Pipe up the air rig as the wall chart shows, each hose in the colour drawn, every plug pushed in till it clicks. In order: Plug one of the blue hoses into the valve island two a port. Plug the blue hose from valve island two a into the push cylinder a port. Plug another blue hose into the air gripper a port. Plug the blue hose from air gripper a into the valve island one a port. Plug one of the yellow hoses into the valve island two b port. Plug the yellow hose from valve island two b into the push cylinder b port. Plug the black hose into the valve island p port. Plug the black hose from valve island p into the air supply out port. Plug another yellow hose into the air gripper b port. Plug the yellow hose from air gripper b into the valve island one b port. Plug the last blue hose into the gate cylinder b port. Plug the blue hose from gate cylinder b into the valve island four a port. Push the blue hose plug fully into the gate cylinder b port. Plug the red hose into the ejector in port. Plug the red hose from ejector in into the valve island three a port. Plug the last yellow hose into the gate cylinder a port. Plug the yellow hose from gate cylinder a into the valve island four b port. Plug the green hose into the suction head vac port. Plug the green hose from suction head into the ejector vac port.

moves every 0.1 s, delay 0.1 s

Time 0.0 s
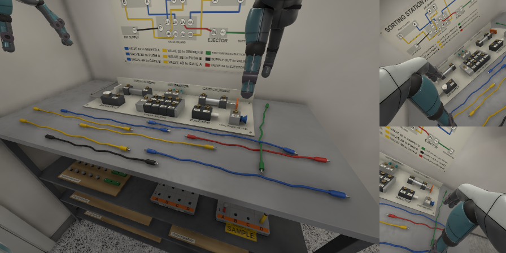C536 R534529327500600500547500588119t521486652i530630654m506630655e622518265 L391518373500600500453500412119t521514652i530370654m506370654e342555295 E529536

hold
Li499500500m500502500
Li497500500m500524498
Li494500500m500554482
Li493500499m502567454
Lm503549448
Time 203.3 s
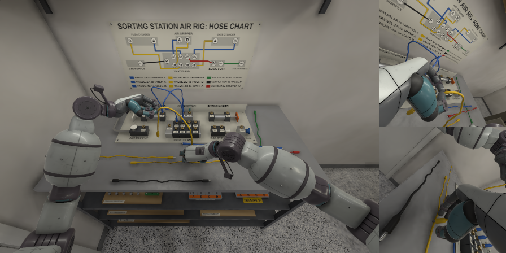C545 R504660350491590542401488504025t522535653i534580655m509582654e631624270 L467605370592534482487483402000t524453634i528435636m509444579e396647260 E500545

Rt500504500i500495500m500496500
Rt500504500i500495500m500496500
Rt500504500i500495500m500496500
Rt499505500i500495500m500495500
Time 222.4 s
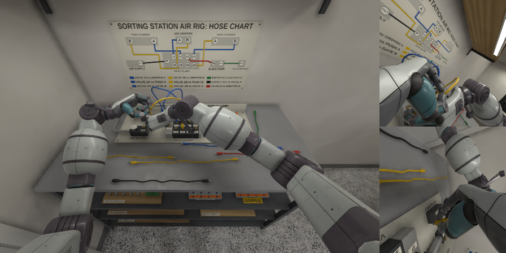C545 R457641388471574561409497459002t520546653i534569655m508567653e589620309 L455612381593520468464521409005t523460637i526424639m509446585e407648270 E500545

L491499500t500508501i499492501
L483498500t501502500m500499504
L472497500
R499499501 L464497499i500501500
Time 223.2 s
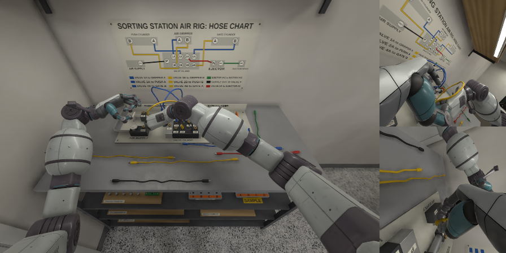C545 R455641389473575560406494466002t520546652i534569655m508567653e586621309 L437612378593523470465520408035t523480640i523404642m509446593e397645267 E500545

R483494506494518504500t505517494i497487495m500495498 L507519466501493518500
R483494506494519504500t505520493m500494497 L511521465501493518500
R483494507493519504500i497485494m500493497 L512523465501493518500
R480494506493519505500t503522492i497488496m499491496 L513524466500493518500
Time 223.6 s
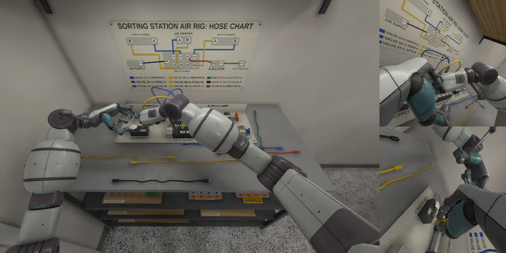C545 R449639392483580558401486490001t521546652i534569655m509567653e577625309 L437620366587545479470514405034t523480640i523405641m509446593e389647250 E500545

R478491506494519504500 L513522472500493518500i499496501e489501465
R478489506493520502500 L514518479500494518500i499497501e490498476
R481494507493520502500i496484494m500495498 L508512484500494519500i500498500e488494483
R482495508493520503500i497485495m500495498 L507511485500494519500
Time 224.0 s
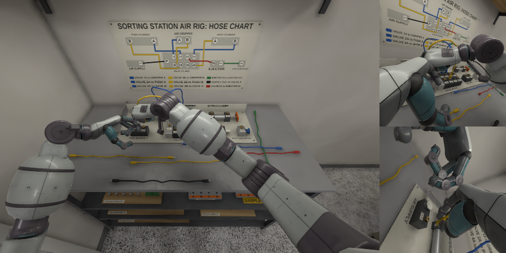C545 R442636395491585553404480517000t519551651i534571656m508562651e563630307 L441630355575566489479508403035t522480640i523404642m509446593e384648234 E500545

R483495508493520504500 L507512484500493518500i500501500
R484496508493519504500 L507513483500493518500i500501500
R486496509494519503500e474493506 L507512483501493518500
R487497512494519503500e485482517 L508512484501493518500
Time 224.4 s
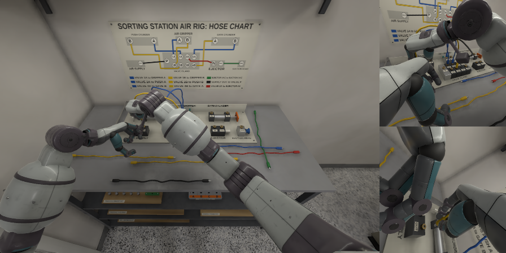C545 R435635398499590544413478544000t520550651i535570656m508561652e547632305 L443636349556583496487503401035t523480640i523404642m509446593e380645228 E500545

R487500520495516503500e491473524 L508513485501492518500
R487503529496512503500e493466527 L509513485501492519500
R490506540e499458532 L508513485501493519500
R495512547e502453533 L508513485500493518500
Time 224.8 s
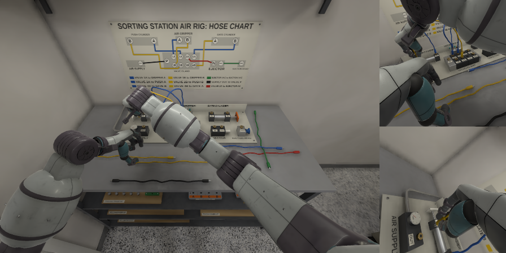C545 R430635405505593536427479564000t520550651i535570656m508561652e542621314 L445641343533594502498503400035t523480640i523404642m509446593e379645225 E500545

R500515548500500500500e502455529 L508513486500493517500
R501511543e498459523 L507510488501494515500
R501508533e497467517 L506509490500495513500
R501506523e497475512 L505507492500497510500
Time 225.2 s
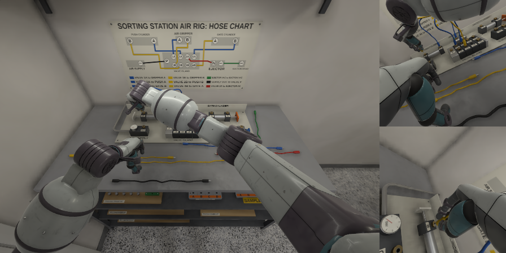C545 R428640423506593535428480566000t520550651i535570656m508561652e541603326 L447647337509599505507504400035t523480640i523404642m509446593e382647225 E500545

R500503512e499486506 L503504495500498506500
R500501505
Rt504516494i496487495m500496498
Rt503512496i497489496m500498499
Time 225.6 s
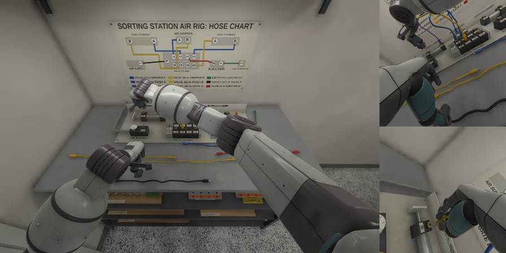C545 R429642430505593535428479566000t520550651i535570656m508561652e540596329 L448649335500600505510505401035t523480640i523404642m509446593e384648227 E500545

hold
hold
R500501499500500501500
R500503498499500504500
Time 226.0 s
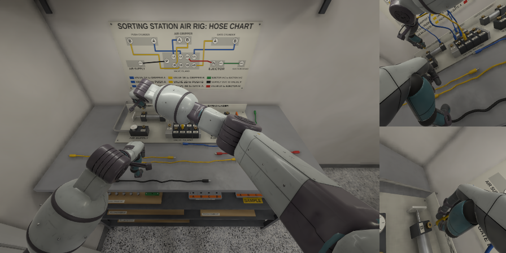C545 R429641430505593536428479566000t520550652i535570656m508561652e540596329 L448649335500600505510505401035t523480640i523404642m509446593e384648227 E500545

R501505497498500505500
R501506497498500505500
R500505497498500505500
R500505497498500506500
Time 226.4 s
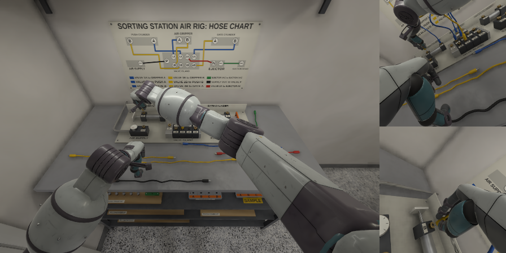C545 R428643429499594534429475566000t520550652i535570656m508561652e542599328 L448649335500600505510505401035t523480640i523404642m509446593e384648227 E500545

R500503499
R500503501499500502500
R500502502
R500503502
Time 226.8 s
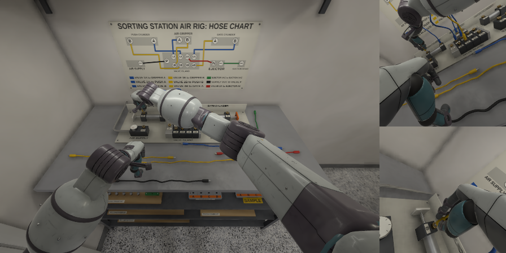C545 R428645429494595532431473567000t520550652i535570656m508561652e543601327 L448649335500600505510505401035t523480640i523404642m509446593e384648227 E500545

R500503502
R500503503
R500503503
R500500500t503515495i496487495m500496499
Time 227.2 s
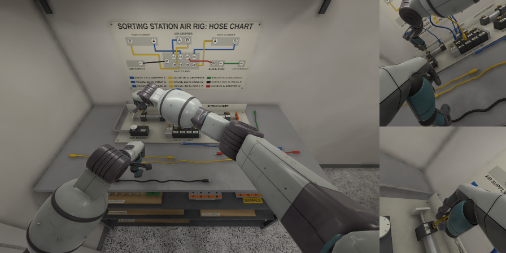C545 R428645430494595532431473567000t520550652i535570656m508561652e542601327 L448649335500600505510505401035t523480640i523404642m509446593e384648227 E500545

Rt503516494m500496498
hold
hold
hold
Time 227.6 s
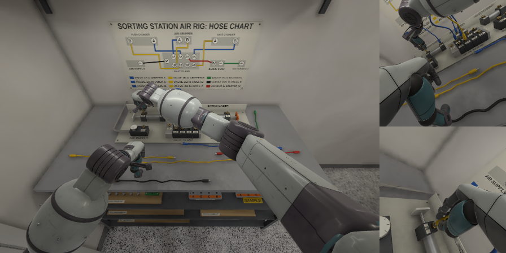C545 R428645429494595532431473567000t520550652i535570656m508561652e543601327 L448649335500600505510505401035t523480640i523404642m509446593e384648227 E500545

hold
R500502501t503514496i497488496m500497499
R500503502t503513496m500498499
Rm500497499
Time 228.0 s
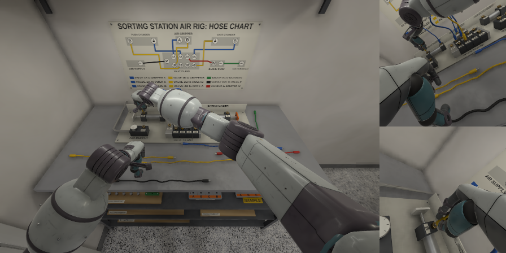C545 R428645430494595532431473567000t520550652i535570656m508561652e542601327 L448649335500600505510505401035t523480640i523404642m509446593e384648227 E500545

R499504501t503516494i496487495m500496498
R499506500t504518493i496485494m500495497
R500508500t504519492m500494497
R500508500i496485494
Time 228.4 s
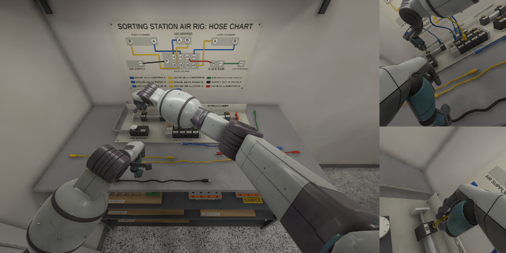C545 R428645430494595532431473567000t520551652i536570656m508562652e542601328 L448649335499600505510505401035t523480640i523404642m509446593e384648228 E500545

R500508500
hold
hold
R501503502
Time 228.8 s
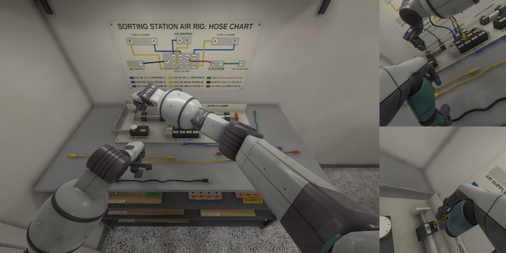C545 R428646430494595532431473567000t520552651i536570656m508562652e542601327 L448649335500600505510505401035t523480640i523404642m509446593e384648228 E500545

R501499502
R500498502
R499499503
R499501502t503515495i495486495m500495498
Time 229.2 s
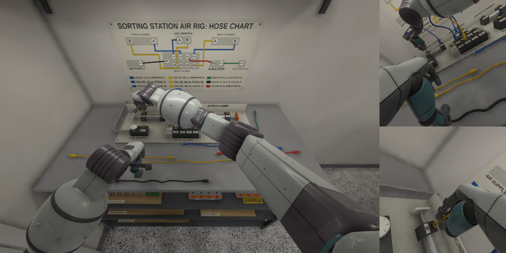C545 R428645429494595532431473567000t521552651i536569655m508562652e542601327 L448649334500600505510505401035t523480640i523404642m509446593e384648227 E500545

R500503500t502511497i496488496m500497499
R500505499
R500506500t502514495i496487495m500496498
R500506501t502517493i495485494m499494497
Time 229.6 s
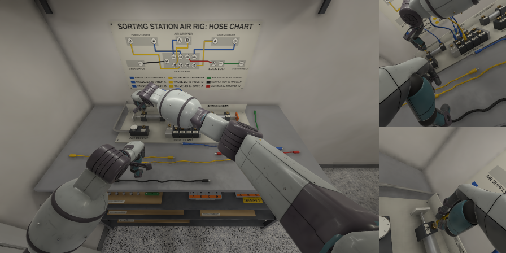C545 R428646430494595532431473567000t521552652i536569656m508562652e542601327 L448649335500600505510505401035t523480640i523404642m509446593e384648228 E500545

Rt503519492i495484494m499493497
hold
hold
R502505499504500502500t503518493i496485494
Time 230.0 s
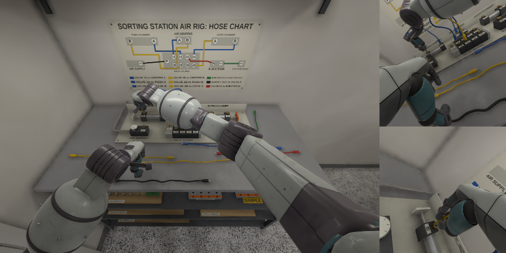C545 R428646430494595532431473567000t521552652i535569656m508561652e541601327 L448649335500600505510505401035t523480640i523404642m509446593e384648228 E500545

R503505498507500504500
R503505496509499505500
R503505497508499505500
R502507498505500503500t503517494i495487495m500494497
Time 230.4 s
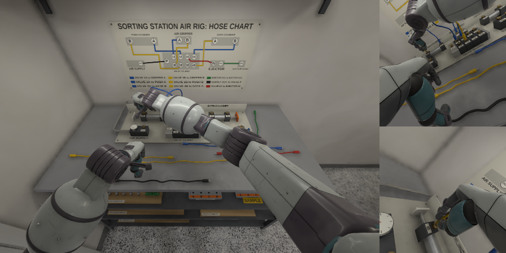C545 R428647429489591541432463563000t521552652i536568655m508561652e546606325 L448649335500600505510505401035t523480640i523404642m509446593e384648227 E500545

R501508500
R500510501
R500511502500500500500
R501513502
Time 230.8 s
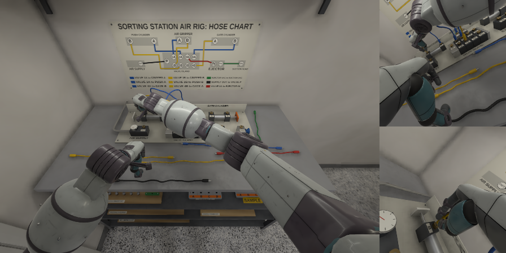C545 R428647429487589544433460562000t521552652i536569656m508561652e547610323 L448649335500600505510505401035t523480640i523404642m509446593e384648228 E500545

R501514502
R501515502
R501514503
hold
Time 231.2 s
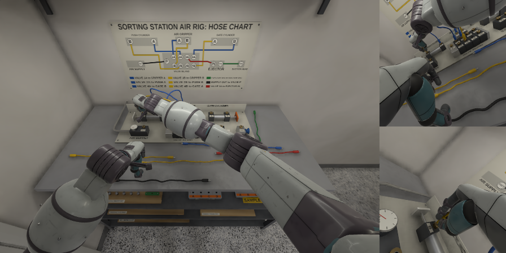C545 R428648429486589544433459561000t521553652i536569656m508561652e547611323 L448649335499600505510505401035t523480640i523404642m509446593e384648228 E500545

hold
R501513505494500499500
R501512506490500498500
R501511506492501498500
R502512505
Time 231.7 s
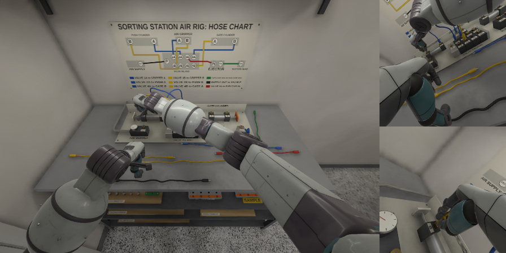C545 R428648429486591539433462564000t521553652i536569656m508561652e546608325 L448649335499600505510505401035t523480640i523404642m509446593e384648228 E500545

R502513504
hold
hold
R502514504
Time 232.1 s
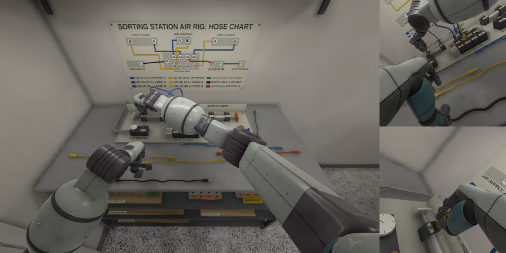C545 R428648429486592537433464565000t521553652i535569656m508562652e545607325 L448649335499600505510505401035t523480640i523404642m509446593e384648228 E500545

R502514503
hold
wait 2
R502513504
R502513505
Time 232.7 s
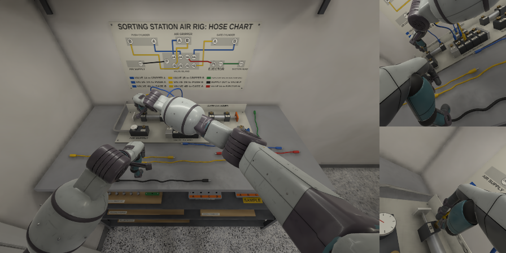C545 R428648429486592537433464565000t522554652i535569656m508562652e545607325 L448649335499600505510505401035t523480640i523404642m509446593e384648228 E500545

hold
R503514504
hold
hold
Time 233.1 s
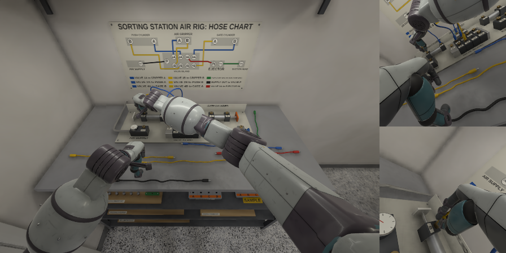C545 R428648429487592537433464565000t522554652i535569656m508562652e545607325 L448648335499600505510505401035t523480640i523404642m509446593e384648228 E500545

R502514504
hold
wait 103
R504514503498500504500
R506514502497500508500e511510495
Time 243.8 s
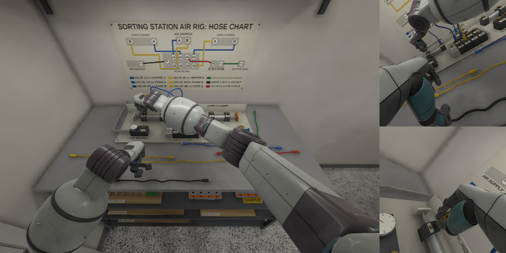C545 R428648429486592537433464565000t522554652i535569656m508562652e545607325 L448648335499600505510506401035t523480640i523404642m509446593e384648228 E500545

R506515502498501507500e509509496
R504515503e503505497
R502514503499500500500e499502498
R501515503
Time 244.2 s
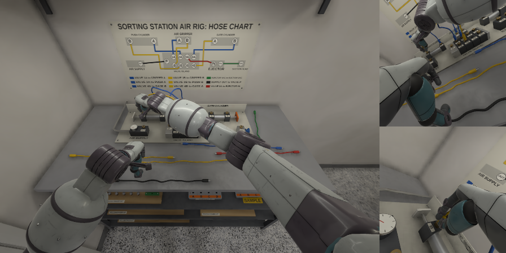C545 R429648429478591536437459565000t522554651i535569656m508562652e549609324 L448648335499600505510506401035t523480640i523404642m509446593e384648228 E500545

R501516503
hold
hold
Rt500508496i497491497m500496498
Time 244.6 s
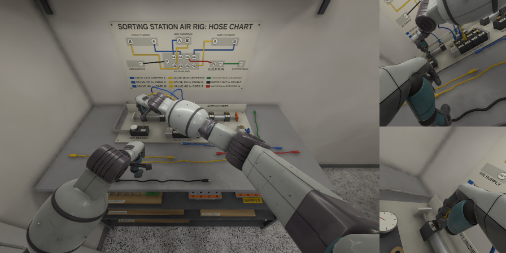C545 R429650429478591535436459565000t523556651i535566655m508562652e549610324 L448649335499600505510505401035t523480640i523404642m509446593e384648228 E500545

Rt500504499i498493498m500498500
Rt499499500i498496499m501500501
Rt499499501
hold
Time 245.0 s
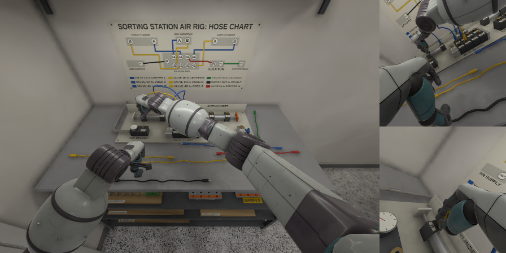C545 R429650429478591535436459565000t523554652i535565655m508562653e549610324 L448648335499600506510506401035t523480640i523404642m509446593e384648228 E500545

R502512502t499500500
hold
R502513501t499501500
R502514501t499502499i498495498
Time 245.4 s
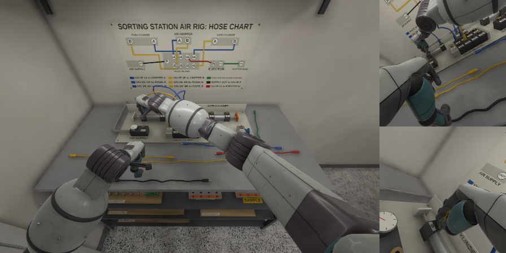C545 R429650429478591535436459565000t523553652i535565655m508562653e549610324 L448648335499600505510506401035t523480640i523404642m509446593e384648228 E500545

Rm500498499
R501515501t500503499i498494498
R501516501t500504499m500497499
R501517501t500505498i498493498
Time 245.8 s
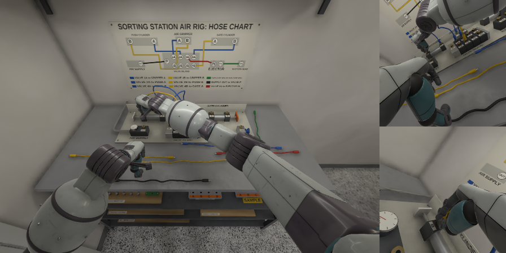C545 R429650429477591536436458565000t523554652i535566655m508563653e549610323 L448649335499600505510505401035t523480640i523404642m509446593e384648228 E500545

Rt500506498m500496499
Ri497493497
Rt500507497i497493497
Rt500506498
